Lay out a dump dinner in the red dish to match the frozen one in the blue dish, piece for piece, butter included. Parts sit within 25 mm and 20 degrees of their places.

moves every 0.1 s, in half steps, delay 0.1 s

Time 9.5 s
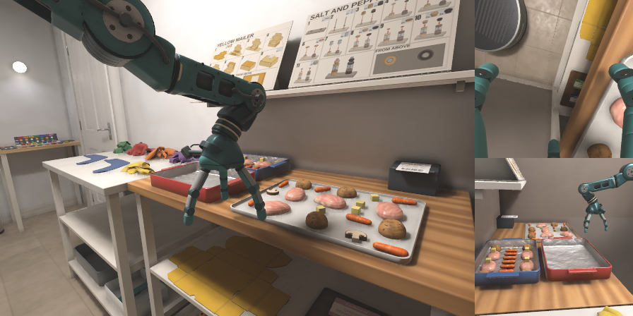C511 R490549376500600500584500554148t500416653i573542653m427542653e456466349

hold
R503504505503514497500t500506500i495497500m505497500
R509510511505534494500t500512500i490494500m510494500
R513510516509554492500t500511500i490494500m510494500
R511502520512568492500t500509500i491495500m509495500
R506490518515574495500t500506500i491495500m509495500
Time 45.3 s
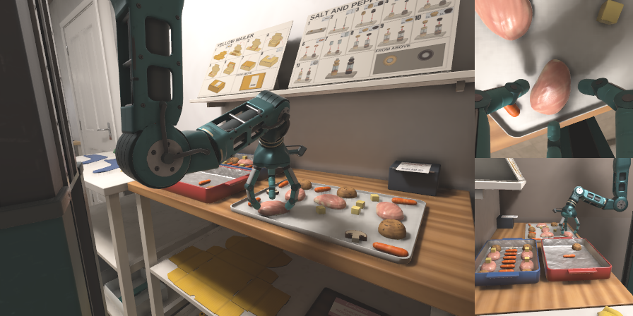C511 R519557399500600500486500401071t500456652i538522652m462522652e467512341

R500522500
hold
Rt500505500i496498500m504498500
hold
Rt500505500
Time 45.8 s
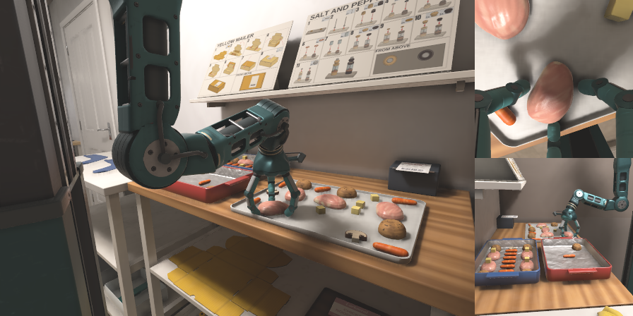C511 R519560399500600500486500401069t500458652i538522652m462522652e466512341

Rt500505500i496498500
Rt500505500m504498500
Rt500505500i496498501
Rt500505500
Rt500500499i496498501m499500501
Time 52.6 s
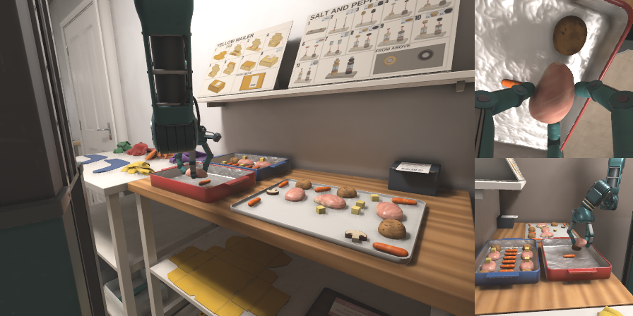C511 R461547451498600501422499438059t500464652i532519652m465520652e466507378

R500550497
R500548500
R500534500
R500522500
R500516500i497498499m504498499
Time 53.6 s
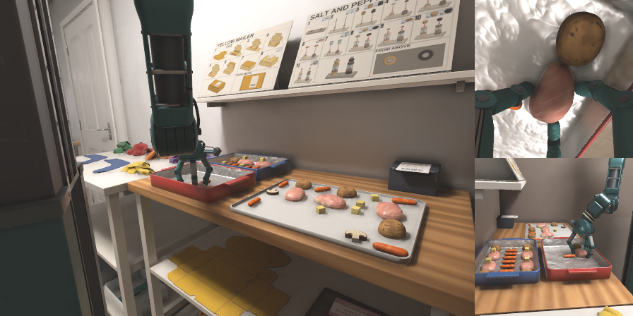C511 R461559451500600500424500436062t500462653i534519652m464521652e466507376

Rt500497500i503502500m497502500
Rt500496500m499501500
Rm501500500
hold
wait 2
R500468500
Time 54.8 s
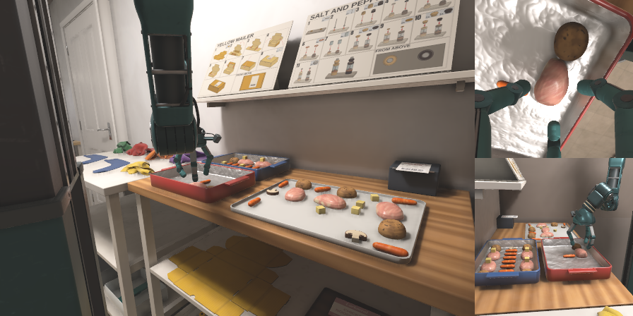C511 R463547450500600500422500437068t500458653i536521652m463521652e466507378

R602480457499540498500t500513500i490494500m510494500
R615482451496542498500t500511500i490494500m510494500
R619488450496542498500t500506500i496498500m504498500
R619492450496542498500t500503500i496497500m504498500
R617496451496542498500t500502499i498499499
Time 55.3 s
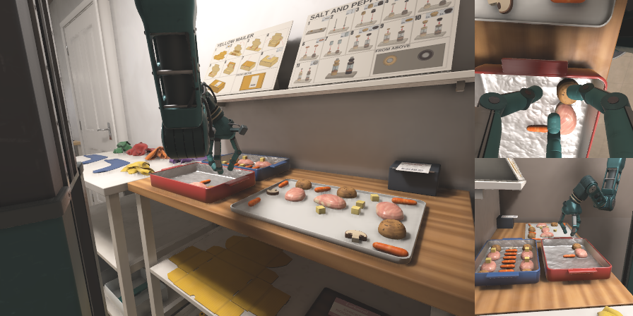C511 R489541439500600498405500468036t500475653i523513652m476514652e474509373

R618500449496540498500t500505498i494497498m506497498
R618504449496540498500t500501500i499500500m500500501
R618506449496540498500t500502499i497498499m503498499
R621506449496540498500t500497501i501501501m500500501
R621508449499540498500
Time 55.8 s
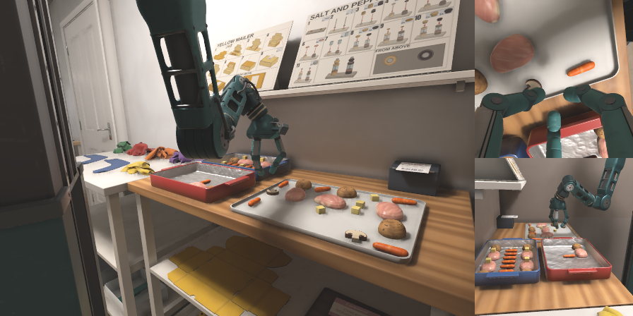C511 R521542425499600495400499506029t500478652i520511652m479512652e483509371

R619508450500540497500t500498501
R618512449500538497500
R618514449500538497500
R615516448500538497500
R606518452502534496500
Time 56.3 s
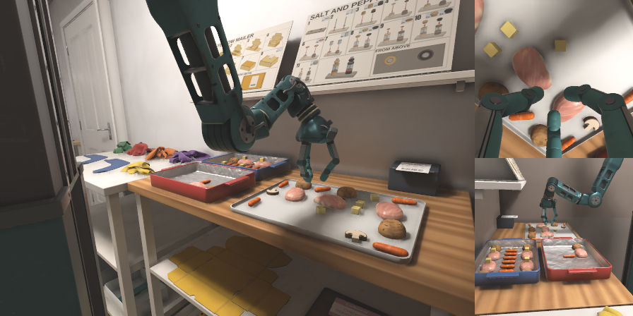C511 R553544411498600496409500542031t500476652i521512652m480512653e497506373

R593518459505530497500
R573518468505524497500
R553516477504518495500
R529510489502510496500
hold
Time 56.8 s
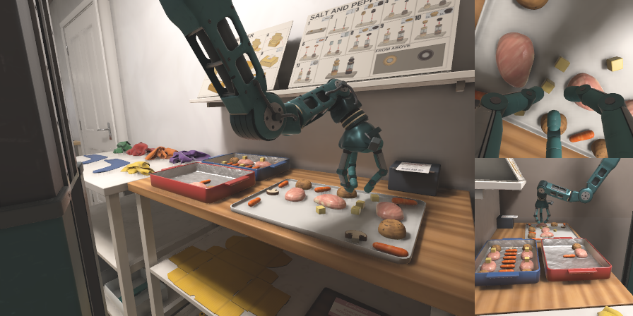C511 R576550400499600500424499565031t500476653i521512652m480512653e511500373

hold
hold
hold
R498526501500496500500
R497550502500494500500
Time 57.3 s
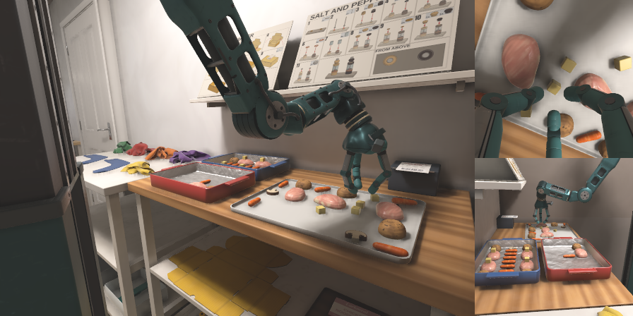C511 R577550400500600500424500565031t500476653i521512652m480512653e510501373

R496550501
R498536501
R500520500
hold
hold
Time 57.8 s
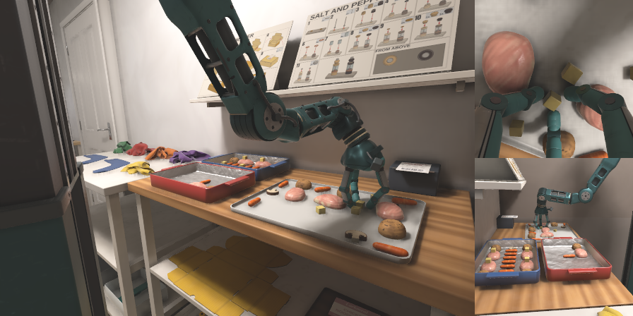C511 R576560400500600500422500563030t500476652i521512652m480512652e509501373

Rt500503500i498499500m502499500
Rt500505500i496498500m504498500
Rt500505500
Rt500505500i496498500m504497500
Rt500505500i496498500m504497500
Rt500505500i496498500m504497500
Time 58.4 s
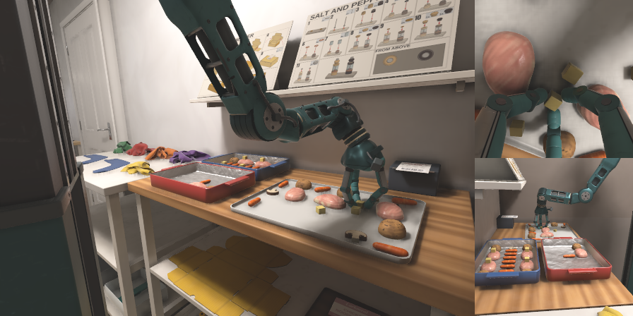C511 R576560400500600500422500563021t500482653i517510652m483510653e509501373

Rt500502499i498499499m503499499
Rt500504497i494497496m506496496
hold
Ri495497498
Rm505497498
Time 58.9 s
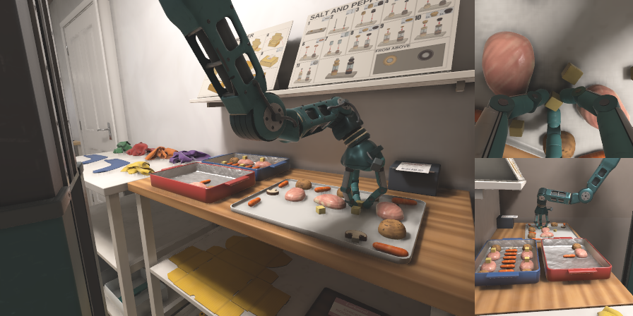C511 R576560400500600500422500563017t500484652i515509652m485509652e509501373

R500496500
R500488500
R500478500
R501468502
R500460500
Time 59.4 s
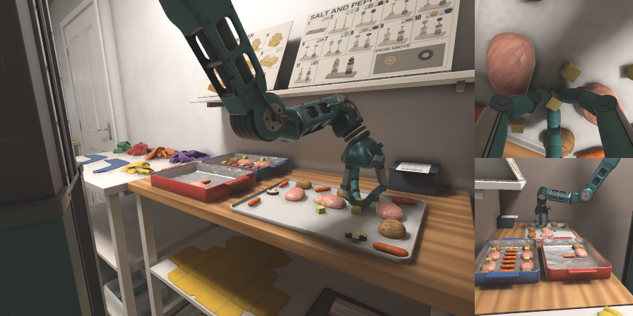C511 R576557400500600500422500563017t500484652i515509652m485509652e509501373

R500460500
R500474500
hold
hold
hold
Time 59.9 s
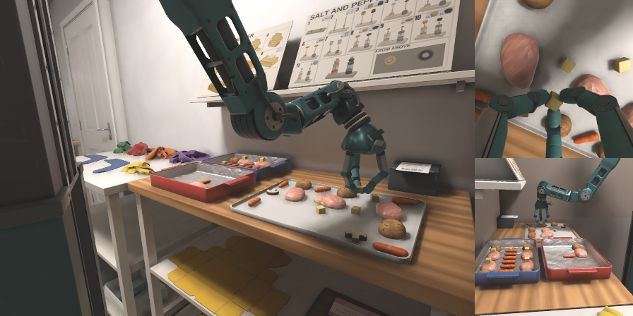C511 R576550400500600500422500563017t500484652i515509652m485509652e510501373

R469488515497484500500
R434474532496468501500
R405472545494458502500
R388476552495454503500
R380482555495454503500
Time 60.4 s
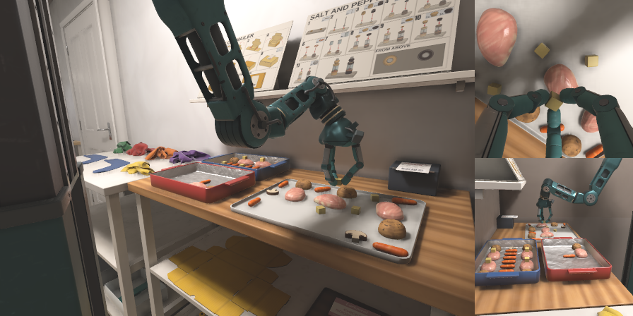C511 R558544409500600496408501538017t500484652i515509652m485509652e498506372

R380486555498454504500
R379488554500456503500
R379490554501456504500
R377494555501454504500
R377494555501456504500
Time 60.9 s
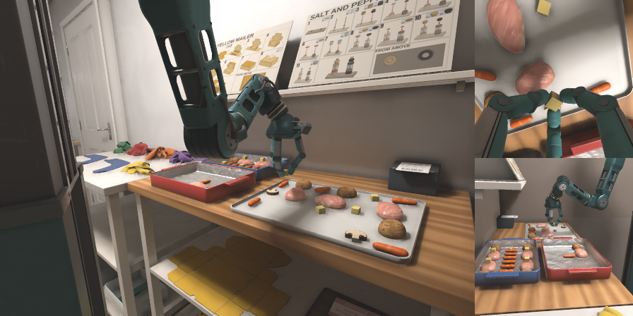C511 R528541423500600495400500501017t500484652i515509652m485509652e486509371

R376496553501456504500
R376498553502454503500
R376502553503454505500
R376504553503454505500
R376508553505452504500
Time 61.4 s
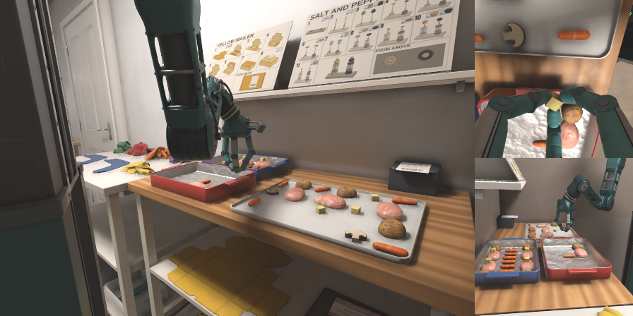C511 R492541438500600496411498455017t500484652i515509652m485509652e475509372

R378514552505452504500
R387516548504454502500
R401518540504458502500t500503499i495497497
R432524528504468502500
R458528517504480502500
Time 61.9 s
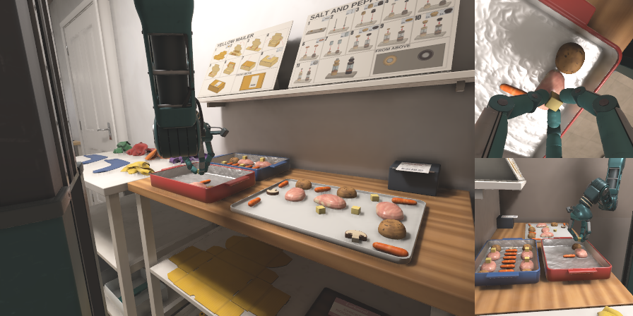C511 R465545449501600499433499425017t500484652i515509652m485509652e469508375

R481530508501490502500
R497532502
R501526502
R500518500t500502499i496498498m504498498
R500508500t500501500i499499500m501499500
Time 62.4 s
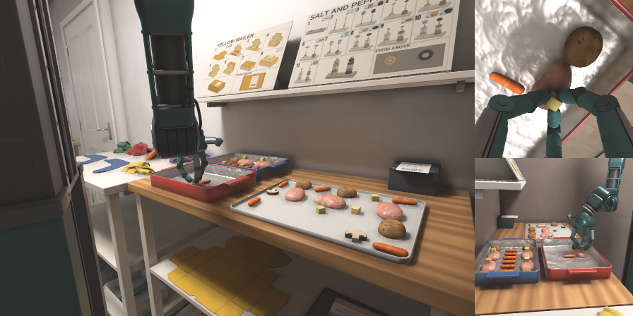C511 R462552450500600499439499421017t500484652i515509652m485509652e468508375

R502504499t500499500i501500500m499500500
Rt500499500i501501500m499501500
Rt500498500i502501500m498501500
Rt500497500i502501500m498501500
Rt500497500i502501500m498501500
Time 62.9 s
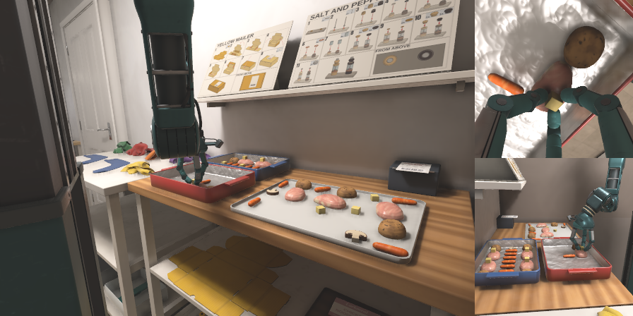C511 R462553450500600499438499421022t500482652i517510652m483510653e468508374

Rt500497500
Rm499501500
hold
Rt500499500
Ri501500500
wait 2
R500472500
R503448498501502502500t500497500i503502500m497502499
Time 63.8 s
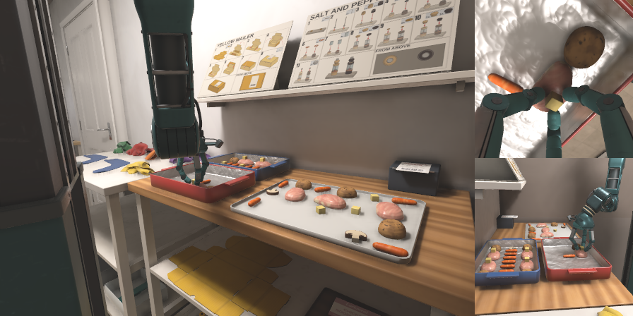C511 R462553450500600499438499421028t500478652i519511652m481511653e468508374

R523450484502506503500t500492500i508504500m492504499
R546466465502512506500t500487500i512507500m488507500
R576478444500518507500t500486500i513507500m487507500
R600484430499522506500t500490500
R609492423498524504500m495503500
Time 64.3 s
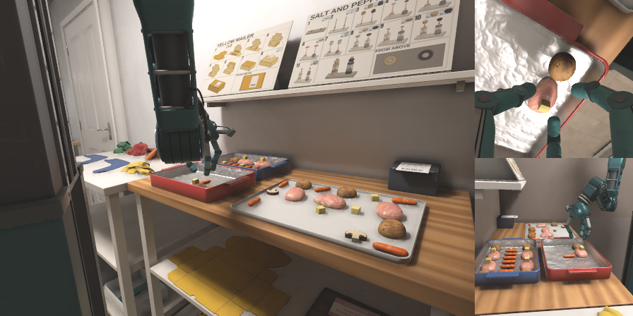C511 R474542441495600501430498428056t500463652i531518652m469518652e471510370

R610498420497526500500
R609502423496526498500
R608504424497524495500
R608504424497524495500
R609506423495526493500
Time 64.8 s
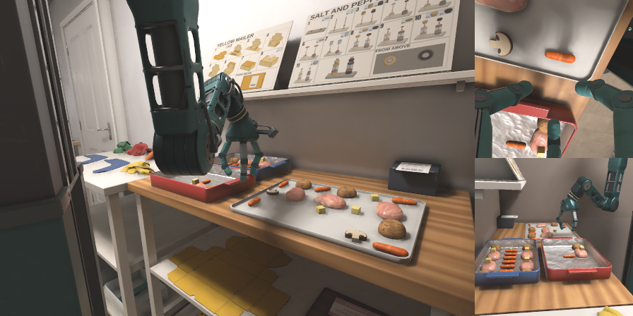C511 R504542420495600500416496446063t500460652i534520652m466520652e476512354

R609508423495526493500
R608508421497526492500
R608508421497528492500
R608510421499528491500
R608510421500526493500
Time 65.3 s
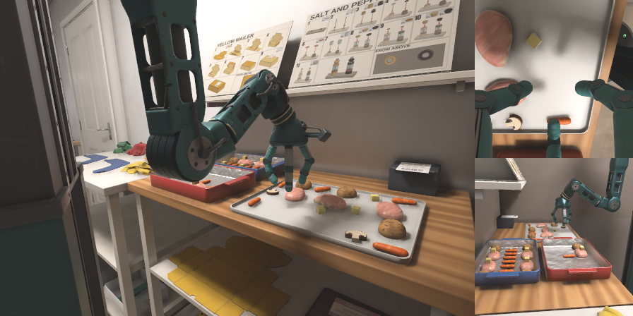C511 R533544399500600499405499469063t500460652i534520652m466520652e476513349

R610510420500526493500
R610512420500526493500
R607514419501524492500
R598512424503522493500
R586512432503520493500
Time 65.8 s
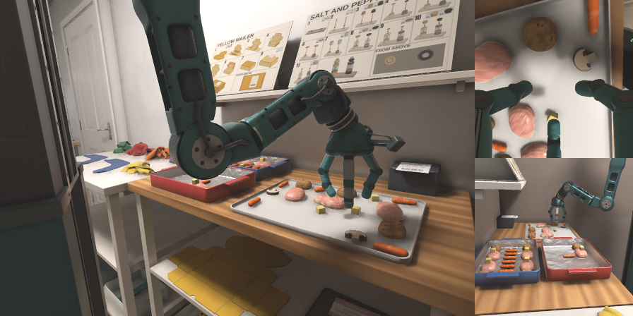C511 R561547377504600500400504492063t500460652i534520652m466520652e483512351

R570512446501516494500
R550512460500512497500
R527508479
R510502493
hold
